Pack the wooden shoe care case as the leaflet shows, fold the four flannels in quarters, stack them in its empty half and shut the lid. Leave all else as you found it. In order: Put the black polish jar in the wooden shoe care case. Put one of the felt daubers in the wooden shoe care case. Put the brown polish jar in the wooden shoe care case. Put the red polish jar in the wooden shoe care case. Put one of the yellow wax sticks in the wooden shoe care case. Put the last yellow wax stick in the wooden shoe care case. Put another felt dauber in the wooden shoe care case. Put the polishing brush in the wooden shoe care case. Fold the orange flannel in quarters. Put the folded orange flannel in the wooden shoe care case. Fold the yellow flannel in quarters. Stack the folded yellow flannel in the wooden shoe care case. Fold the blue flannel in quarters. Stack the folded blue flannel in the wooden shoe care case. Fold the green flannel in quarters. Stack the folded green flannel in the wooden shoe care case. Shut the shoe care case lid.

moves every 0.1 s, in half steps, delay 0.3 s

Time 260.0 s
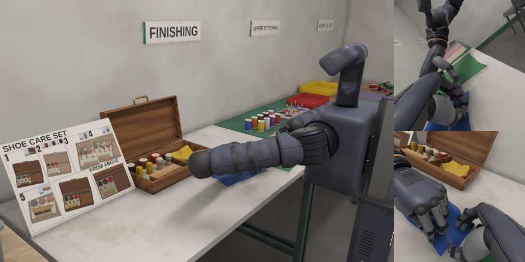C518 R578657619478591465411496545035t515522624i523572625m506572625r490541566l479539559e680599664 L574659605527591531439541432003t515463624i524444625m506444625r490460566l478461560e508610507

R494506506 L500504500
R489508509
R486512508
R487514506 L499504498
R491516505 Lt499505501
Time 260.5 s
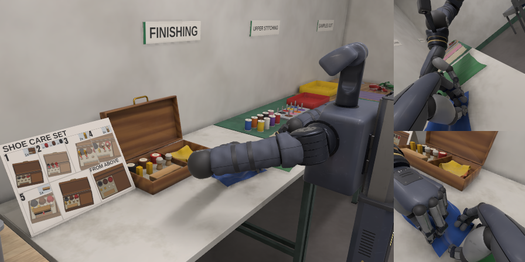C518 R577657620478591466411495545035t515522624i523572625m506572625r490541566l479539559e680599664 L574659605527591531439541432003t515463625i524444625m506444625r490460566l478461560e508610507

R497514502
R498510501
R500510500
L498506501
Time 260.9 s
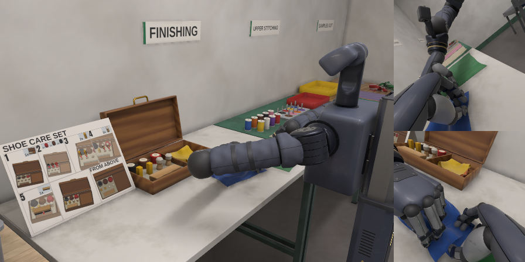C518 R575660621478591465411495545035t515522624i523572625m506571625r490541566l479539559e678600664 L574659605527591531439541432003t515463625i524444625m506444625r490460566l478461560e508610507

hold
Rm500503501
Rm500503502
hold
Lt500505500
Rm500503502
Rt499499501m500504503 L500504500t500504501
hold
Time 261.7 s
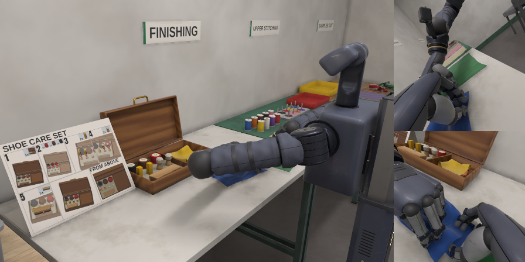C518 R575660621477591466411494545034t515522624i523572625m506571624r490541566l479539559e677601664 L574659605527591531439541432003t515462625i524444625m506444625r490460566l478461560e508611507

hold
Rm499505502 L497506499
Lt500503501
hold
R501510502498500497500m500505502 L500506500t500504501
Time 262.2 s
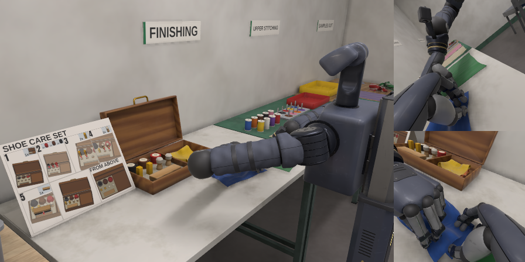C518 R575660621477591466411494545034t515522625i523572625m507571625r490541566l479539559e678601664 L574659605527591531439541432003t515463624i524444625m506444625r490460566l478461560e508610507

R501510502497500495500m500506502
Rt500499499
R498512501496500493500
R498510501m499506503
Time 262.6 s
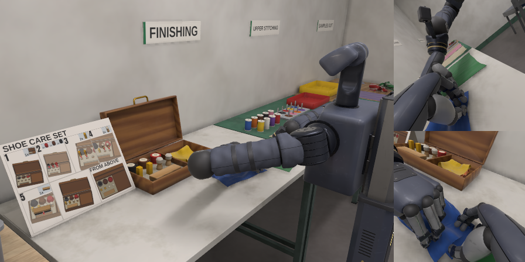C518 R575660621477591466411495545034t515522625i523572625m506571625r490541566l479539559e677600664 L574659605527591531439541432002t515462624i524444625m506444625r490460566l478461560e508611506

L498504501t501504501
hold
Rt500501500m500507503
L500506500
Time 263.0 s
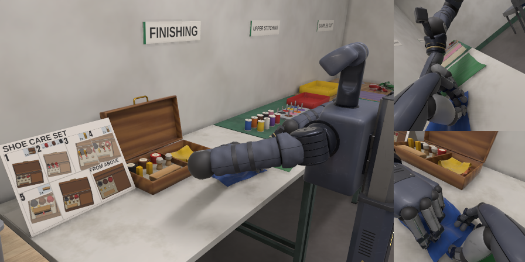C518 R575660621479591464411497545035t515521624i523572625m506571625r490541566l479539559e677600664 L574659605527591531439541432002t515462624i524444625m506444625r490460566l478461560e508611506

Rm500508503
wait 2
R503512501499500498500
R503512501500500500500m499509503
R502512499501502502500
R502510499501502502500
hold
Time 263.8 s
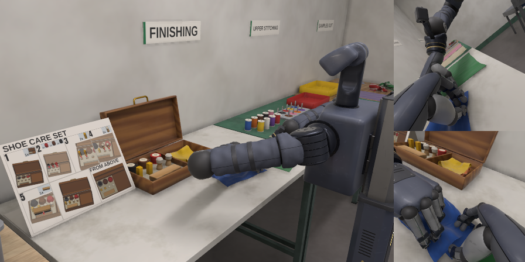C518 R575660621479591464411497545035t515522624i523572625m507571625r490541566l479539559e677600664 L574659605527591531439541432002t515462624i524444625m506444625r490460566l478461560e508611506

Rm500507503 Lt501505502
R499512503499500498500
hold
Rm499505502
hold
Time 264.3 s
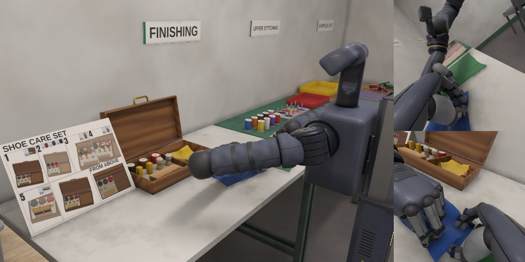C518 R575660621477591466411494545036t515522624i523572625m506574626r490541566l479539559e678601664 L574659605527591531439541432002t515462624i524444625m506444625r490460566l478461560e508611506

hold
R501512502500500500500m499504502
R503510501501500502500 Lt501506501
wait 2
Rm499503501
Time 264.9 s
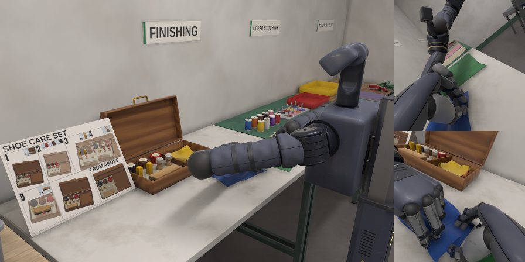C518 R575660621475591466411492545036t515522624i523572625m506573626r490541566l479539559e678601664 L574659605527591531439541432002t515461625i524444625m506444625r490460566l478461560e508611506

Rt500499500
Rt500499501m499502501
Rt500498501
Rt500493501i500505500m499506501
R497510502t500482500i500513500m499516500
R495510503t500479500i500513500m499519500
R493510504t499479499m499518499
R495510503t497481499 Lt501506501
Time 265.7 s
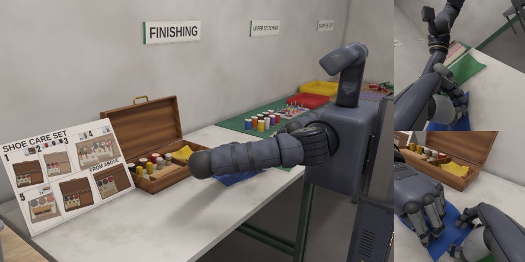C518 R575660621475591467411491545039t516521624i523575625m506576626r490541566l479539559e679601664 L574659605527591531439541432003t515462624i524444625m506444625r490460566l478461560e508611506

R496508500t496484498
R498508501t496494499i500499500m500504499
R497508502t497513500i500494500m501495500r500500499l500500499
R495508503t498529498i499488499m501487499r500500497l500500498
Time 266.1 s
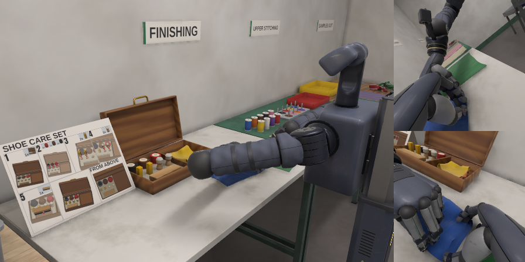C518 R573660622475591466411492545070t518505624i523586625m505595625r490541566l479539559e677601664 L574659605527591531439541432002t515462624i524444625m506444625r490460566l478461560e508611506

R494506506t500543493i499483498m500480498l501500497
R494506506t499534493i499485498m500483498r500500497
R497506502t500514497i500490499m500488499r500500497l501501497
Rt499498502i500495500m500493501
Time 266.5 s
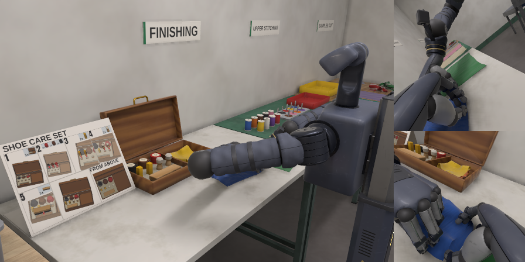C518 R572660622476591466411493545049t518518624i523577625m506587624r490541564l479539558e676601664 L574659605527591531439541432003t515462624i524444625m506444625r490460566l478461560e508611506

Rt498493504i501498501r500500497l500500498 L500504500
Rt498493503m500498501l500500498
Rt499495502m500499501r500501497l500500498 L500506500t500505502
Rt499496501l500501499
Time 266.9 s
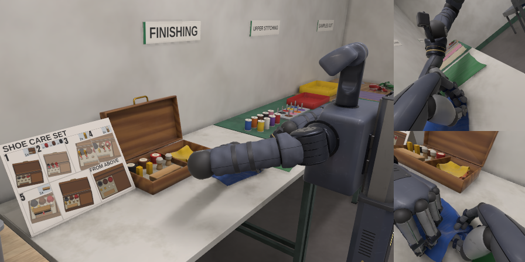C518 R572661623475591467411492545015t517539620i522564624m506574623r490541561l479540555e676601664 L574659605527591531439541432003t516462624i524444625m506444625r490460566l478461560e508611506

R502506499500500500500t499495502i500500501r500501500
R503506498503500505500i500501501m500500501r500500502l500500502 L500504500
R505504497506502513500t499495501r500500503l500500503
R505504497508502516500t499496501i500499500r500500503
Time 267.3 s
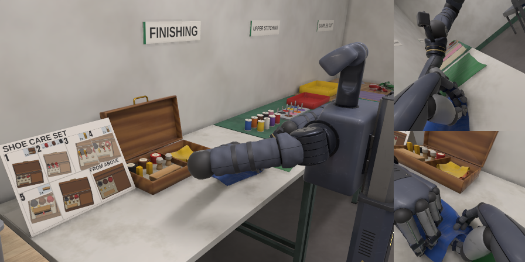C518 R572660623475591467411491545019t516534623i523564624m507573624r490541558l479540553e676601664 L574659605527591531439541432003t516462624i524444625m506444625r490460566l478461560e508611506

R505504497508500516500t499495501i500499500r500500503l501500502
R497492502511498519500l501499502
R482472509517496525500r500499502 Lt499505501
R474458518520498530500t499485501i500512500m500502500r500499503l500499503
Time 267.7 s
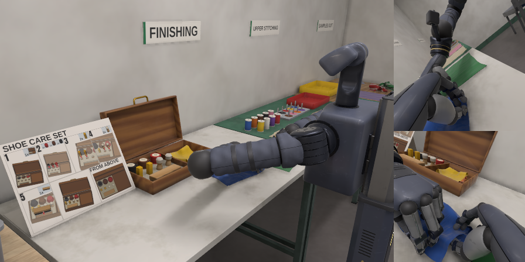C518 R572660623466590471412481544019t516534623i523564625m507573625r490541561l478540556e679604663 L574659605527591531439541432003t516462625i524444625m506444625r490460566l478461560e508611506

R500500500500500500500t500480500i500520500m500511500l500500502
Rt500481500i500520500m500513500
Rt500488500r500500501l500500501
hold
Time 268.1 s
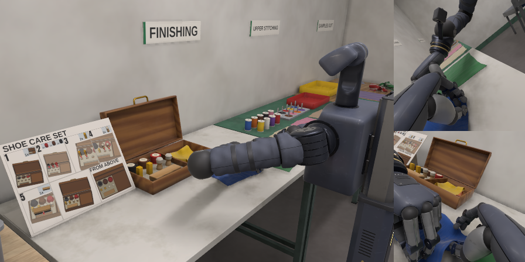C518 R568655625453586479416464540034t515523624i523570625m507574625r490540565l479539558e686619657 L574659605527591531439541432003t515462625i524444625m506444625r490460566l478461560e508611506

hold
Re490464518
hold
R499502503 Lt499504501
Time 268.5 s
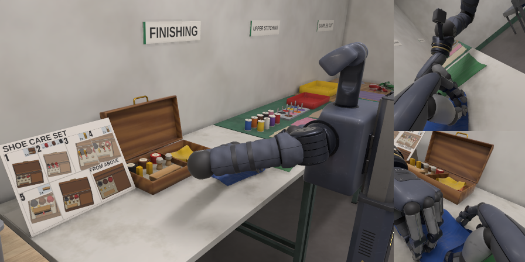C518 R570657623458588476414470541063t515508624i523586625m507586625r490540566l479539560e686622655 L574659605527591531439541432003t515462624i524444625m506444625r490460566l478461560e508611506

R500506500
hold
hold
R500506500
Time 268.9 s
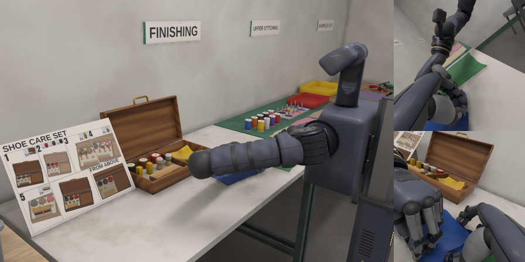C518 R570658623458588476414470541063t515508624i523586625m507586625r490540566l479539560e685617658 L574659605527591531439541432003t515462624i524444625m506444625r490460566l478461560e508611506

R502506499
R504506495t499498500
R506504494
R506504491t499496500
R508504493t499495500
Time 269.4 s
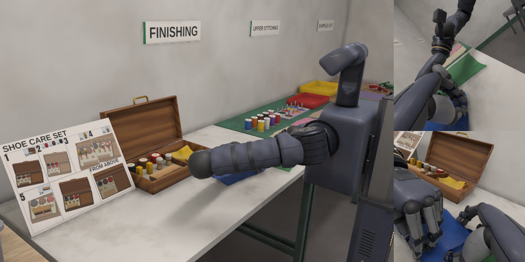C518 R570658623458588476414470541061t515510624i523586625m507586625r490540566l479539560e685617658 L574659605527591531439541432003t515462624i524444625m506444625r490460566l478461560e508611506

R508506493t499494500
R508506493 Lt499504500
R509506492t499493500
R509504492t499492500
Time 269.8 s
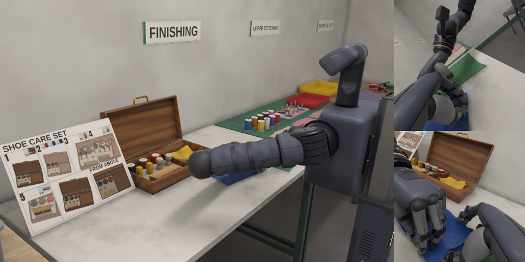C518 R572658622458588476414470541060t515511624i523586625m507586625r490540566l479539560e686617657 L574659605527591531439541432003t515462624i524444625m506444625r490460566l478461560e508611506

R509504492t499491500
R508506493
R508506493t498492500
R506506494 Lt499503502
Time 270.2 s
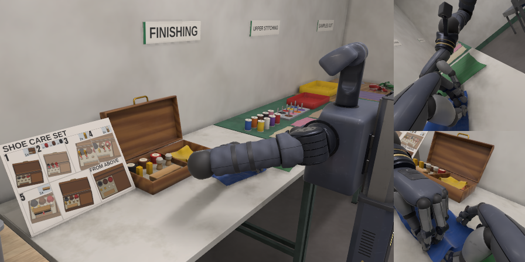C518 R574658620458588476414470541061t516509624i523586625m507586625r490540566l479539560e688617657 L574660605527591531439541432003t515462624i524444625m506444625r490460566l478461560e508611506

Rt498492499
Rt498492499 Lt500499500i500502499m500502499
Lt501494498i499505499m500505499r500500498l501500498
Rt498492499 Lr500500497
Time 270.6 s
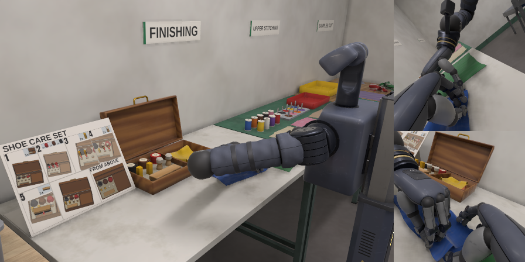C518 R575658619458588476414470541062t516509625i523586625m507586625r490540566l479539560e689619655 L574659605527591531439541432003t515462624i524444625m506444625r490460566l478461560e508611506

Re508518490 Lt500498499i500502500m500502500r500500497l501500497
R502506499t497492499 L500502500t500501500r500500497
Rt497492500 Ll500500498
R503500501 L500496500t500504501i500497501m500496501
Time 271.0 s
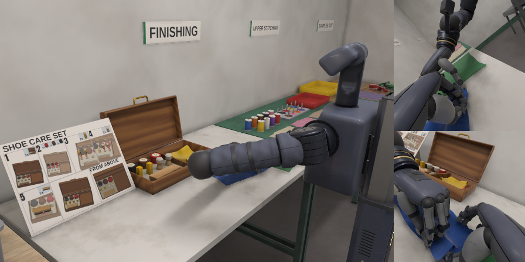C518 R575658619458588476414470541063t516508624i523586625m507586625r490540566l479539560e689619655 L574660605527591530439541432000t516458623i523448625m506448624r490460564l479461558e508611506

R505490504 L500488500t499515502i502487502m500484502r500500502l500500501
R509478515501504495500 L495476499499502503500t499526502i501478501m500478501l500500503
R516464526502510485500t499501500 L486466497494504506500t500526501i500477500m500477500l500500504
R519460531504512479500t501506500 L478460495491504508500t500517499i499482499m500483499r500500502l500500502
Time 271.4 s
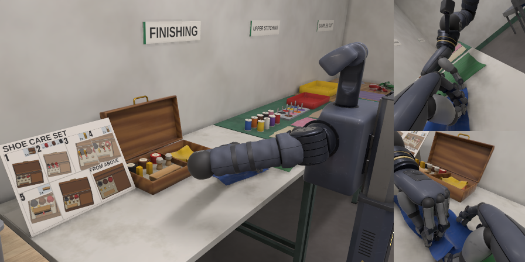C518 R575657619458588476414470541067t515504625i523586625m507586625r490540566l479539560e690621654 L574659605527591530439541432000t516461624i523446625m506446625r490460562l479461556e508611506

R520464532504512479500t502507500 L475462494488504512500r500500502l500500501
R522470536504514479500 L473468493488506512500
R522474540505514481500 L469470495487508513500t500501500
R522476543506514482500 L463476497487510513500
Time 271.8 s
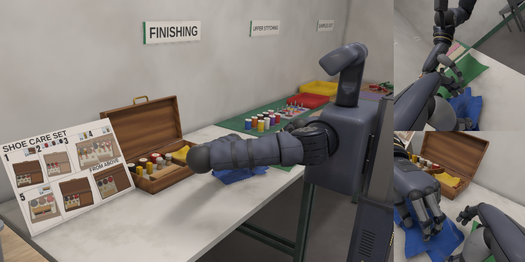C518 R579650625467592480414479547067t514504624i523586625m507586625r490540566l479539560e690615657 L570652604524594526436535431053t515487625i524420626m506419625r490460565l479461559e507606506

R523478545506514482500 L461480498488512514500
R523480545506514482500 L460486499488512514500e498472513
R522480543506514482500 L460486499488512514500e499470514
R519482540504514484500 L461488498488512514500
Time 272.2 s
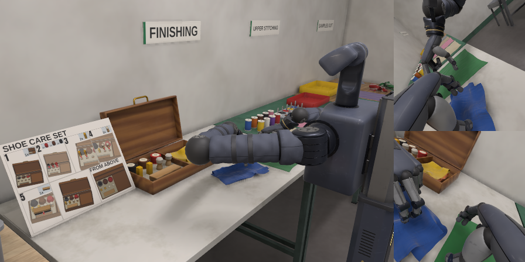C518 R584645634478597486417489555064t515507624i523586625m507586625r490540566l479539560e690609659 L563647602516598516429522433057t515489624i524418626m506417625r490460566l479461559e506599508

R516484537505512485500 L466488497489510513500
R513488529504508488500 L473492498492508510500
R509488523504506491500 L481494500494504506500
R506494513501504495500 L488496500496502505500
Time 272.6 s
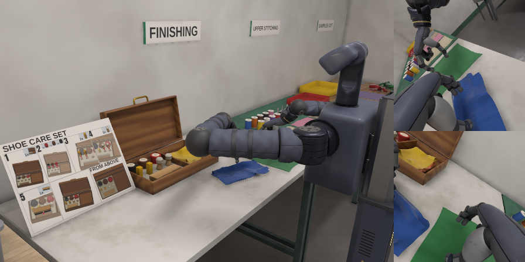C518 R589641643489599491423497563064t515507624i523586625m507586625r490540566l479539560e689605660 L554644602506600506422509438057t515489624i524418626m506417625r490460566l479461559e506593511

hold
hold
hold
L504508502
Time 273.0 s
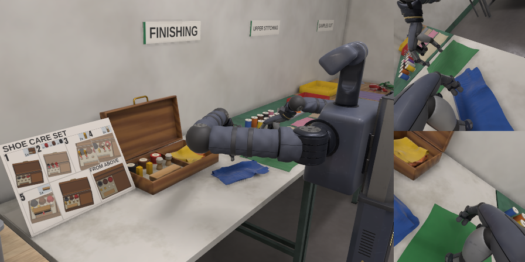C518 R591639647494600493425500566064t515507624i523586625m507586625r490540566l479539560e688604660 L550643602502600502420503440057t515489624i524418626m506417625r490460566l479461559e506591513

L509516506500502500500
L515528510
L517534513
L517538513
L512540509
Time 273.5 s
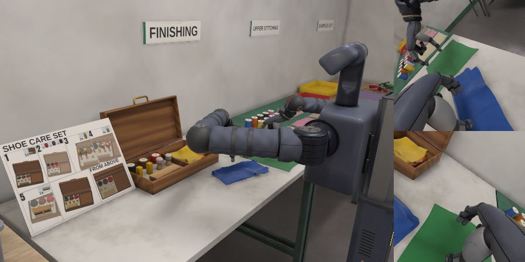C518 R591639647494600493425500566064t515507624i523586625m507586625r490540566l479539560e688604660 L551644602502600502419503441057t515489624i524418626m506417625r490460566l479461559e507592514

L508538505e502512508
L503534501499502498500
L500524500
L500518500500500500500
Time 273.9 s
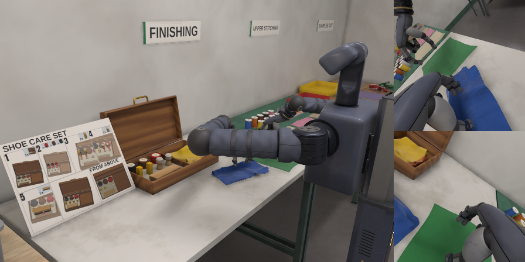C518 R591639647494600493425500566064t515507624i523586625m507586625r490540566l479539560e688604660 L554652605502600502419502441057t515489624i524418626m506417625r490460566l479461559e508596517

L500510500
hold
hold
hold
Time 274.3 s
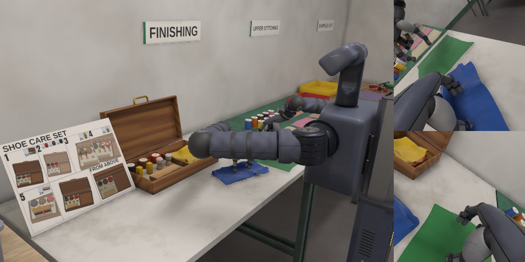C518 R591639647494600493425500566064t515507624i523586625m507586625r490540566l479539560e688605660 L555658605502600501419503442057t515489624i524418626m506417625r490460566l479461559e508598518

L500502500
L500506500
L500508500
L500508500
L500506500
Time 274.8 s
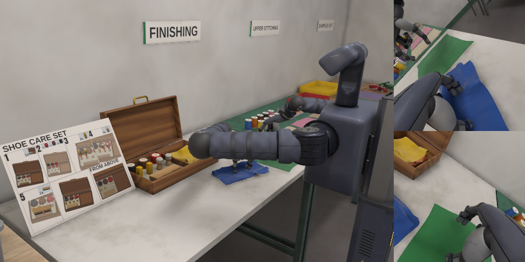C518 R591639647494600493425500566064t515507624i523586625m507586625r490540566l479539560e688605660 L555659605502600501419503442057t515489624i524418626m506417625r490460566l479461559e508599518

hold
L500506500
R500500500
L500508500
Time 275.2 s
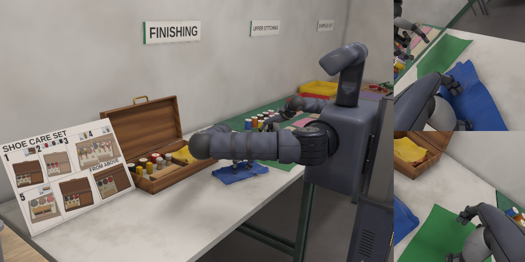C518 R591639647494600493425500566064t515507624i523586625m507586625r490540566l479539560e688605660 L555660605502600501419502442057t515489624i524418626m506417625r490460566l479461559e508599518

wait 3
L499508498
Lt500499500
hold
hold
Lt500494500i500505499m500505500
Li500505500
L500510500i500505500m500505500
Li500505500m500505500
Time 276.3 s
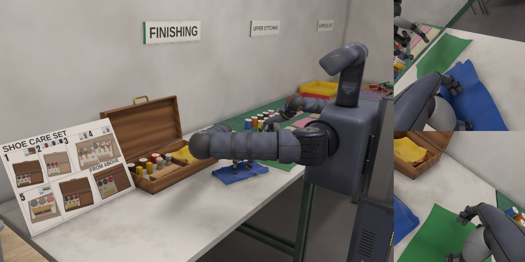C518 R591639647494600493425500566064t515507624i523586625m507586625r490540566l479539560e688604660 L555660605501600501419502441057t515489624i524418626m506417625r490460566l479461559e508599519

L502508499t500495500i500505500m500505500
Li500505500m500505500
Lt501495500i500505500m500505500
Lt501495500i500505500m500505500
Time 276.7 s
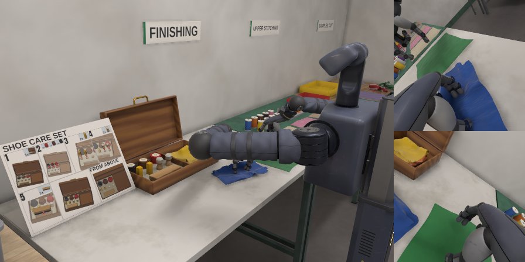C518 R591639647494600493425500566064t515507624i523586625m507586625r490540566l479539560e688604660 L555660605501600501419502441048t515487624i524424625m506424625r490460566l479461559e508599519

Lt501495500i500505500m500505500
Lt501495500i500505500m500505500
Lt501495500i500505500m500505500
Lt501495500i500505500m500505500
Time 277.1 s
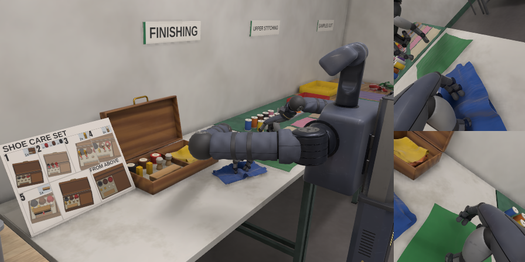C518 R591639647494600493425500566064t515507624i523586625m507586625r490540566l479539560e688605660 L555660605501600501419502441040t514485624i524430625m506430625r490460566l479461559e508599519

Lt501494500i500505500m500505500
Li500505500m500505500
Lt501494500i500505500m500505500
Lt501494500i500505500m500505500
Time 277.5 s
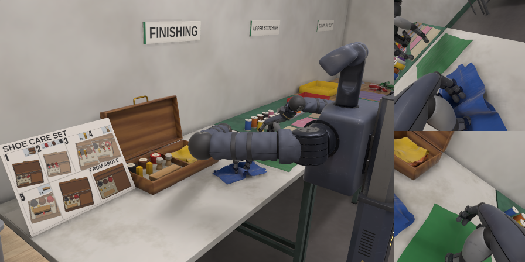C518 R591639647494600493425500566064t515507624i523586625m507586625r490540566l479539560e688604660 L555660605502600501419502441031t514482624i524436625m506436625r490460566l479461559e508599519

Li500505500m500505500
L499508498t500494500i500506500m500505500
Lt500494500i500506500m500505500
Lt500494500i500506500m500505500
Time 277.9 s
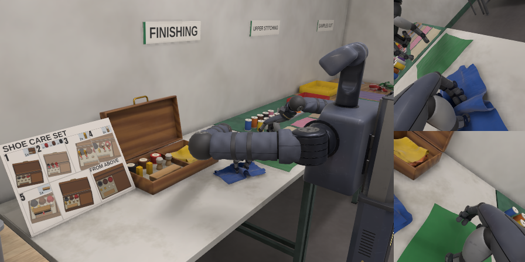C518 R591639647494600493425500566064t515507624i523586625m507586625r490540566l479539560e688604660 L555660605502600502419502441021t515478624i524442626m506441625r490460566l479461559e508599519

Lt501494500i500506499m500506500
Lt501493500i500505499m500506500
L500508500t501492500m500506500
Lt501490498i498504498m499504498
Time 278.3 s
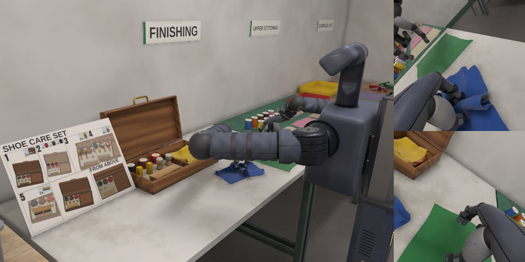C518 R591639647494600493425500566064t515507624i523586625m507586625r490540566l479539560e688604660 L555660605502600502419502441011t514474625i524449626m507447626r490460566l479461559e508599519

Lt502476492i496509496m498511494r500499498l500500498
Lt504463484i494514493m497516490r500500497l501500497
L502506499t506460481i494516492m498518489
Lr500500497l501499497
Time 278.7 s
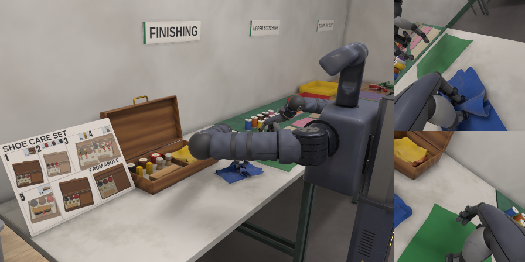C518 R591639647494600493425500566064t515507624i523586625m507586625r490540566l479539560e688604660 L555660605502600502419502441002t515470625i523455624m506452625r490460566l479461559e508599519

Lr500500497
L499508498t505460481r500500497l500500498
Lr500500497l500500498
Lt505460481l500500498
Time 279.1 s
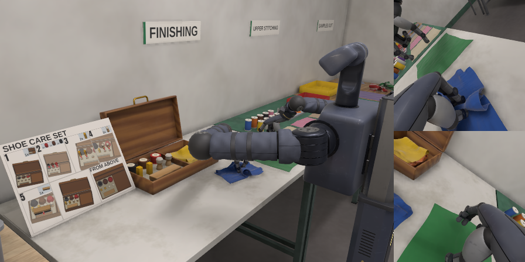C518 R591639647494600493425500566064t515507624i523586625m507586625r490540566l479539560e688605660 L555660605502600502419502441000t515469625i524455624m506454625r490460562l479460556e508599519

Lr500499497l500499498
Ll500499498
hold
Lr499499499l500499499
L502510499
